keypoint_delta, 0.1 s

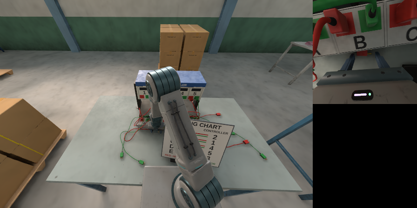R 0 746 438, 2 99 11, 100 0 -10, 62. Base. Camera 766, 0 70 71, 100 0 0

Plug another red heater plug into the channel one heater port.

R500505500521500498478501502 B500500500
